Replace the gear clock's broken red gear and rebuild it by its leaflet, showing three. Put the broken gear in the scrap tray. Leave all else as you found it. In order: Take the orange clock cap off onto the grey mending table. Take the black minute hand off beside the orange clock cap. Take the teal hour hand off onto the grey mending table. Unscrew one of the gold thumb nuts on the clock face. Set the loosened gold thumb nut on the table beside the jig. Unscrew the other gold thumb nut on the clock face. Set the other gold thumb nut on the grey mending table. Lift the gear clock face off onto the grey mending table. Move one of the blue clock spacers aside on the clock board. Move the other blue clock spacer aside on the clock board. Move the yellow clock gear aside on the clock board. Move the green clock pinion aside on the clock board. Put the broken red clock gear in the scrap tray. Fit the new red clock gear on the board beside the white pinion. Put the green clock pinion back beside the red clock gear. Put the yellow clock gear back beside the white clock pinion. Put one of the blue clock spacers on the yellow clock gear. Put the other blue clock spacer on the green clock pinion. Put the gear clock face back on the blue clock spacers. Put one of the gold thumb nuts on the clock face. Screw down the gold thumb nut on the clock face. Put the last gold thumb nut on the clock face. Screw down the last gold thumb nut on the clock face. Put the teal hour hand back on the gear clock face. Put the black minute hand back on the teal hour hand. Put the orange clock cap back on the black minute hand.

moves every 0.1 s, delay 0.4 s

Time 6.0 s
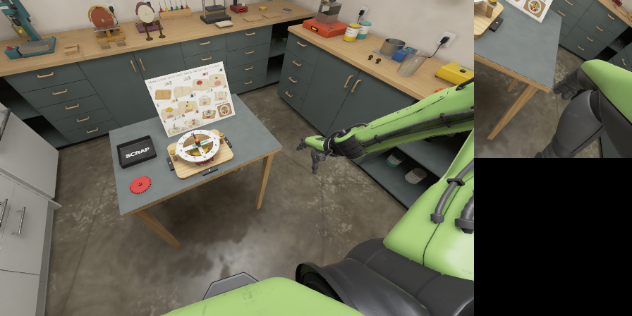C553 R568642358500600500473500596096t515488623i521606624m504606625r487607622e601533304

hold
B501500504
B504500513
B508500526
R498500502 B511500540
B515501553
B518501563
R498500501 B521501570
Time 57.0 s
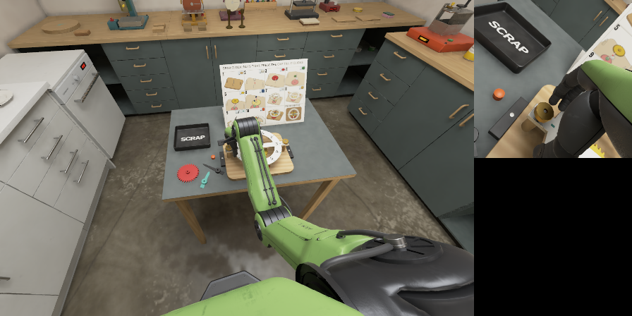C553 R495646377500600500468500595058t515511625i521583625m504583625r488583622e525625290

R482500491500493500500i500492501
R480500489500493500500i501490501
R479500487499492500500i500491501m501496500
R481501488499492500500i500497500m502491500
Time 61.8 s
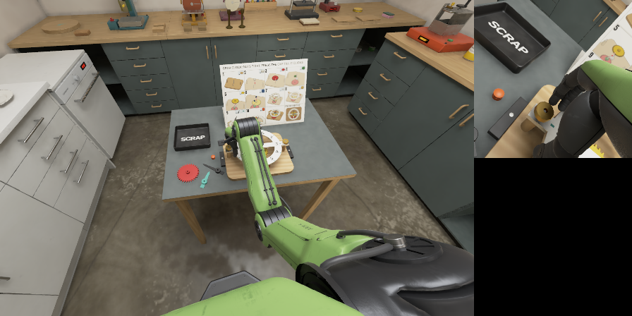C553 R496646376500600500468500595057t515511625i521583625m504583625r488583622e525625289

R480501489499493500500i501490501
R480501487499492500500i500492500
R481501488500492500500i500498500m501492500
R485501497i500501500m500494500
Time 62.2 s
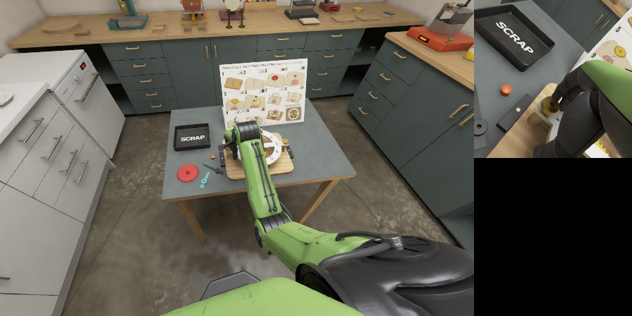C553 R494646372500600501465499594061t515511625i520590625m504583625r488583622e524627286

R491500509i500503500m500499500r501493500
R505500516500503500500r500496500
R518500517500508500500r500499500
R526500514500511500500m500501500r500501500
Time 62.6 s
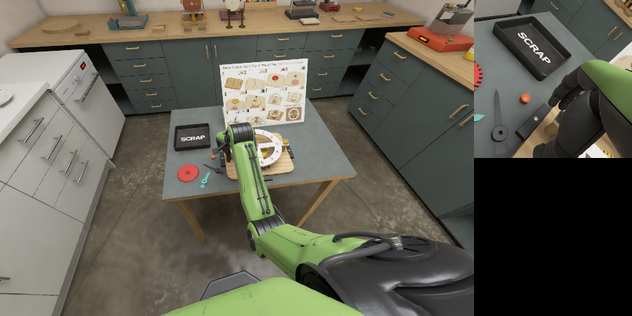C553 R487646369500600501456499590057t515510625i521580625m504583625r487589622e520626284

R527499510500510500500
R520500498500507500500
R510500488500502500500
R497500487500498500500
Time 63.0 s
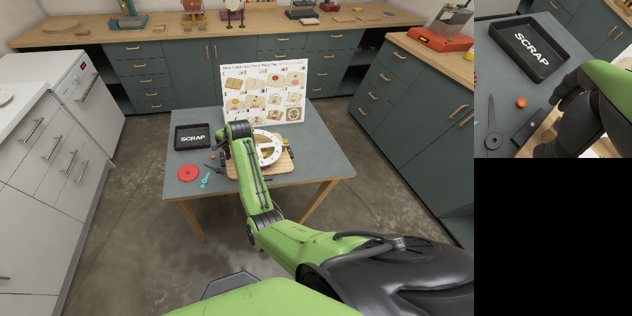C553 R488647373500600500459500591057t515510625i521583625m504582625r488582622e521625287

R487500490500494500500
R482500491499493500500i500493500
R482500489499492500500i500491500
R482501488499492500500i500493500m501494500
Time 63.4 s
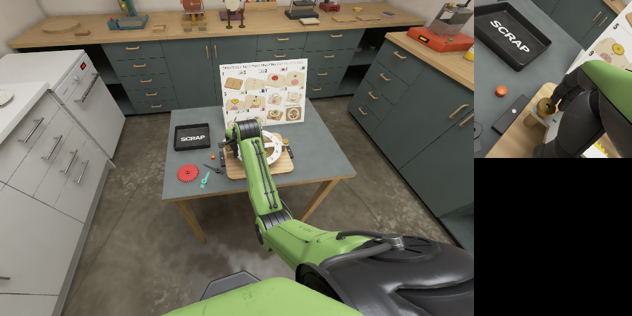C553 R496646374500600500468499595059t515511625i521585625m504583625r488583622e526626287

R483501489500493500500i500499500m500492499
R485501498500495500500i500502500m500494499r500494500
R491501509m500499500r500493500
R504500516500504500500r500496500
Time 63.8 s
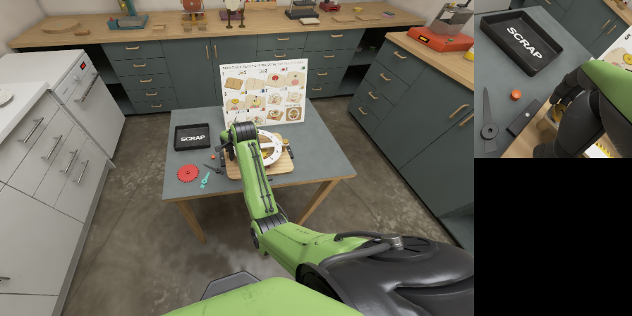C553 R490646370500600500460500592061t515511625i521583625m504589626r488585622e522626285

R518500516500508500500m500502501r500499500
R527500513500511500500m500501500r500501500
R527499511500510500500
R518499507500507500500
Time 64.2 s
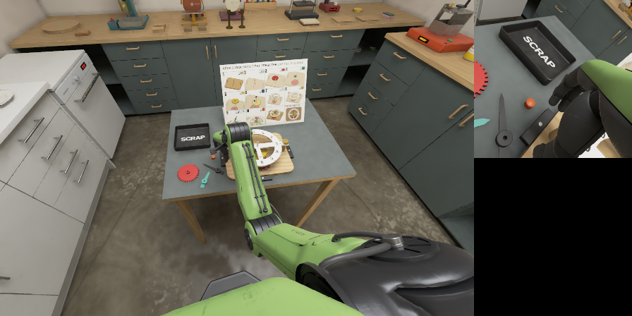C553 R485646371500600501454500589057t515510625i521582625m504581625r487583622e519625286

hold
hold
hold
R497500500500499500500
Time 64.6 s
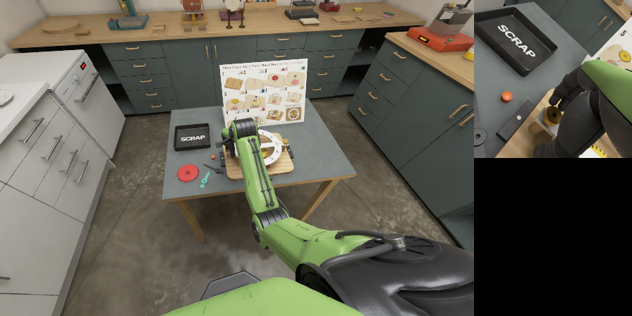C553 R494646376500600500466500594057t515511625i521583625m504583625r487583622e524625289

R494500501500498500500
R491500502500497500500
R490501503500497500500t500504500i500495500m500496500r500496500
R491499502500497500500t500505500m500495500r500495500
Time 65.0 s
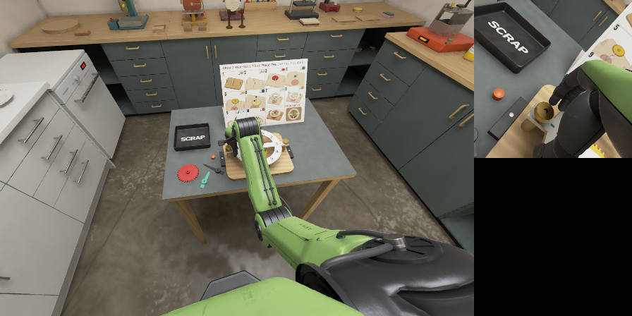C553 R496646377500600500468500595058t515511625i521583625m504583625r487583622e526625290

R494497501i500495500m500495500r500495500
R497497500t500504500i500495500m500495500r500495500
Rt500504500i500495500m500495500r500495500
Rt500504500i500495500m500495500r500495500
